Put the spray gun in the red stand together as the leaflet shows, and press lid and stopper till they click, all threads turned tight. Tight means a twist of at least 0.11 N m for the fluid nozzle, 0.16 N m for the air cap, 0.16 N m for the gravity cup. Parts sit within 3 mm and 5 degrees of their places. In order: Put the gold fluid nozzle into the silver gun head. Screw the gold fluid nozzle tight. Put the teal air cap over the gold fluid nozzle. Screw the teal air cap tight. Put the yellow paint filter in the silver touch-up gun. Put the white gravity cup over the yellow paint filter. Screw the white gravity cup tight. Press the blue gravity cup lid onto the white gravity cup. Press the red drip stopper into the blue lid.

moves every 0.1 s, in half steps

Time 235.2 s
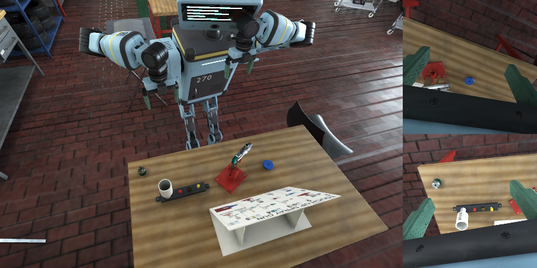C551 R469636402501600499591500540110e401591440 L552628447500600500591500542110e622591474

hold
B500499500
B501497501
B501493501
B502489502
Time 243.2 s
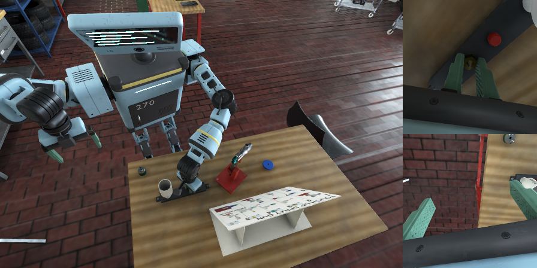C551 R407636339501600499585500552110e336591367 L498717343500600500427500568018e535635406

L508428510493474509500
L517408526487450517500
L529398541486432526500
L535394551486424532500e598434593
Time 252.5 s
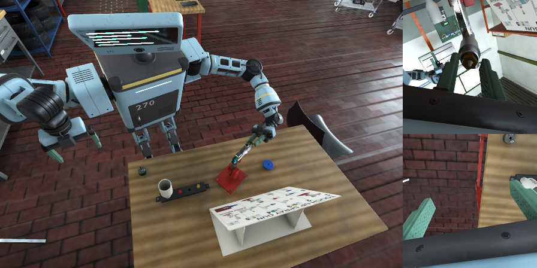C551 R407636339501600499585500552110e336591367 L572683387432500427563450441030e579647488

L500500500580502584500
L500500500578500585500
L500500500578500585500e503484490
L500502500578502585500
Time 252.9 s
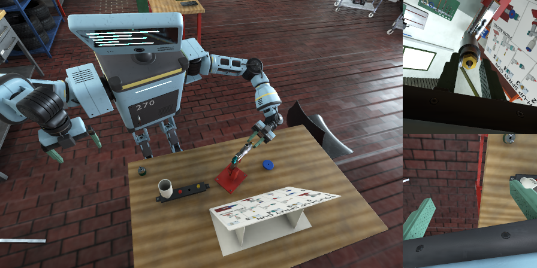C551 R407636339501600499585500552110e336591367 L572684387432500427566544439030e580644487

L500500500578502585500
L498502501580500584500
L500498500572500579500
L500500500545500550500
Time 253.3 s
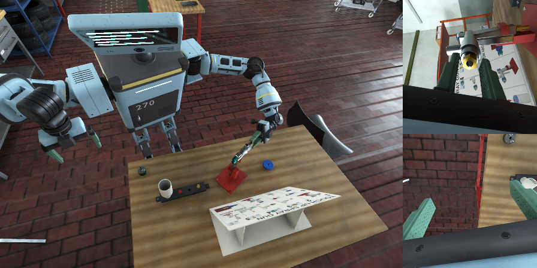C551 R407636339501600499585500552110e336591367 L572683387432500427526594476030e580642486

hold
hold
L500500500500500500500
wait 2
L500500500500500500470
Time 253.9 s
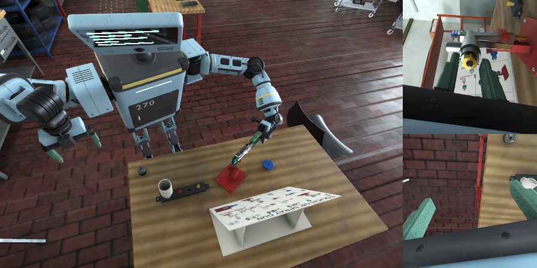C551 R407636339501600499585500552110e336591367 L572683387432500427512599489030e580641485

hold
hold
hold
L500500500494500494500e501494496
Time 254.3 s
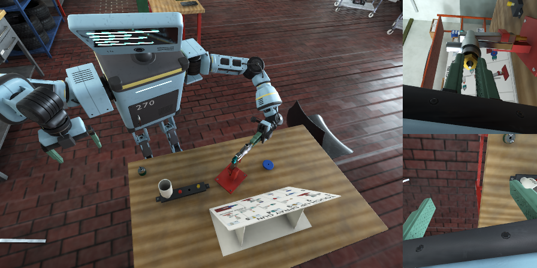C551 R407636339501600499585500552110e336591367 L572683387432500427511599489018e580641485

L500500500466500463500
L500500500438500433500
L500500500425500418500
L500500500422498415500
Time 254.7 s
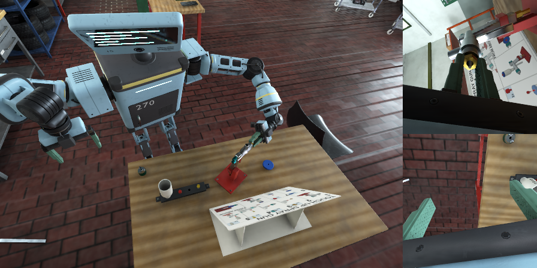C551 R407636339501600499585500552110e336591367 L572683387431499427549574454018e580643486

L500500500422498415500e498508507
L500500500423498415500
L500500500423498415500
L500500500422498415500
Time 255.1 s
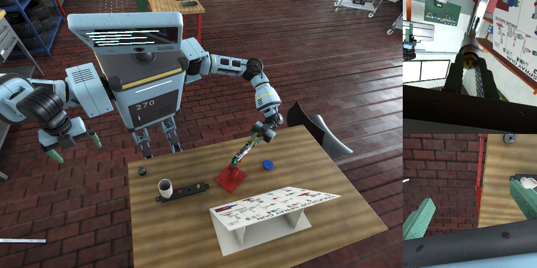C551 R407636339501600499585500552110e336591367 L572683387432500427573497432018e579646488

L500500500421498413500
L502500499422498415500e499508504
L502500499422500415500
L502500499422500415500
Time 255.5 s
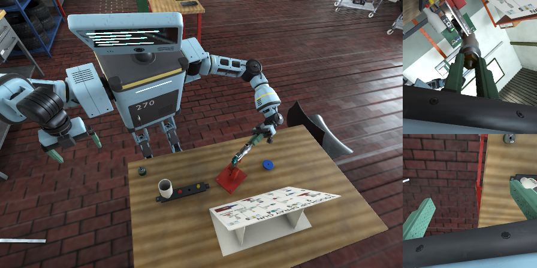C551 R407636339501600499585500552110e336591367 L572683387431500427551429452018e579648489

L502500499420498416500
L502500499420498416500
L502500499422498415500e498508505
L502500499422498415500
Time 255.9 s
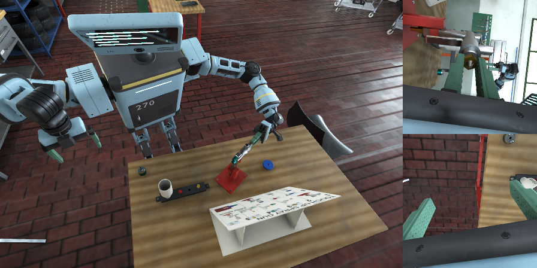C551 R407636339501600499585500552110e336591367 L572684387431500427485402514018e578651490

L502500499422498415500
L502500499422498415500
L502500499422498415500e498508505
L502498499420498416500
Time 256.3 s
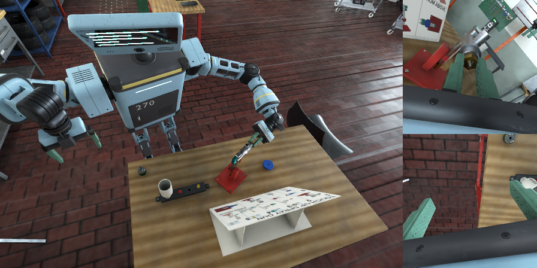C551 R407636339501600499585500552110e336591367 L572684387431500427436453561018e578654491

L502498499422498415500
L502498499419498414500
L502498499420498416500e497512503
L500498500426498422500
